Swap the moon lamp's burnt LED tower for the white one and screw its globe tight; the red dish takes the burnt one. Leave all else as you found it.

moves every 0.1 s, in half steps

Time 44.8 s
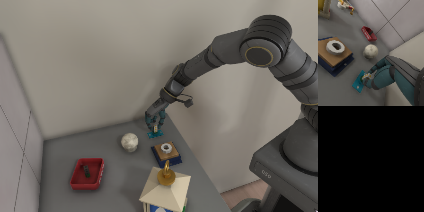C535 R496634410500600500406500467006t513526604i513553605m505536562e558541371

Rt500504500i500495500
Rt499504500i500495500
Rt499501500i500497500
Rt500504498i501495498
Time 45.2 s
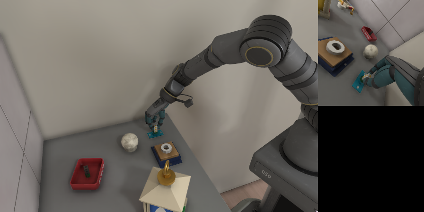C535 R496634410500600500406500467003t512528605i513550606m505536562e558541371

Rt501508497i501492497m500500497
hold
Rt501509498
R500496500m500500497
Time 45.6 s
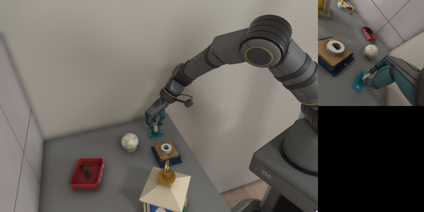C535 R496634410500600500406500467001t513529604i513549605m506536559e558541371

R500486500
R500474500i501492498m500500497
R500460498500508500500
R499446496501522504500
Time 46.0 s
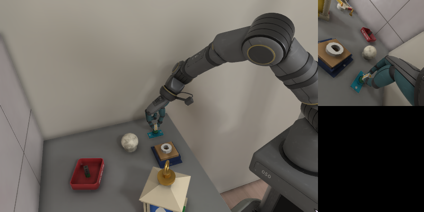C535 R496631410500600500406500467001t513529604i513549606m506537557e559539371

R502440491502542508500m500500497
R507440482501562514500
R511452473500576520500
R515464460497582525500
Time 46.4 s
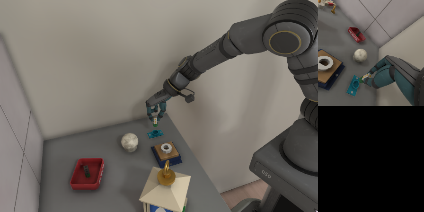C535 R497622408493600501400493493001t513529604i513549606m506537554e568531365

R522480453494586523500m500501499
R527492448492586520500
R531502447488586512500
R528506446487586505500
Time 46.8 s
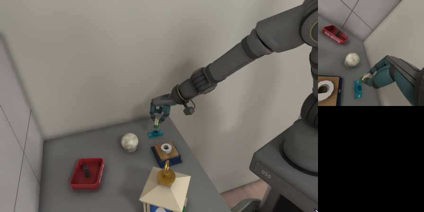C535 R499619401482598504409482537002t513529604i513549606m506538553e578525357

R526504444485588499500
R520500443484588493500
R515496442483588487500e512528412
R513498442484586483500e502528435
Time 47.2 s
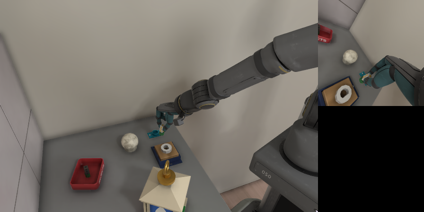C535 R503620393487599503435489575002t513529604i513549606m506538553e581528341

R514506446488578480500e489530453
R514516455492562479500
R510524468495542483500
R506524480498524488500
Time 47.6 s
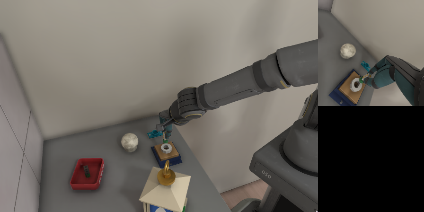C535 R506622386497600501466499594002t513529604i513549606m506538553e579532335

R502520491
R501516496
hold
hold
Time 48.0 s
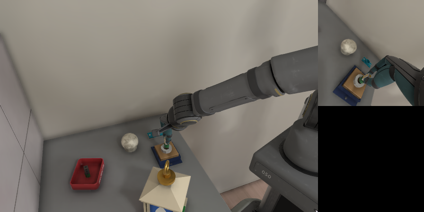C535 R506624385500600500470500595002t513529604i513549606m506538553e577534334

hold
Rt502508498i501492497
hold
hold
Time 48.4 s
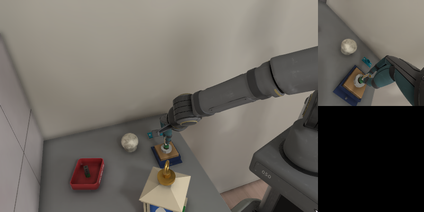C535 R506625385500600500470500595002t513529605i513549605m506538553e577535334

R498502500502502502500
R498502500505502503500
R498504500505502503500
R500506500
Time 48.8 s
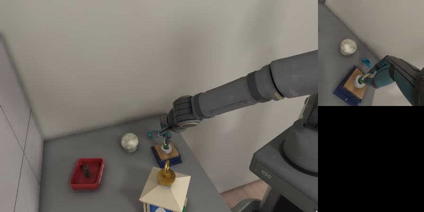C535 R506625385499600502471498596002t514529605i513549605m506538553e577535332

R500508500502502502500
R500508500
R500508500
hold
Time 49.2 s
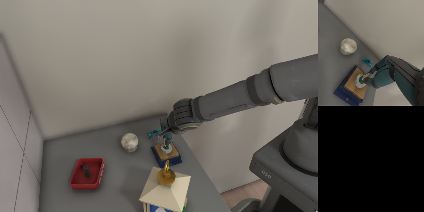C535 R506626385498600503472497596002t514529605i513549605m506538553e576537331

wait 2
R498502500t501515494i502486494m500500501
Rt503524489i505477489
R498506500t503528486i505474485
R500510500t503528486i506473485m500500499
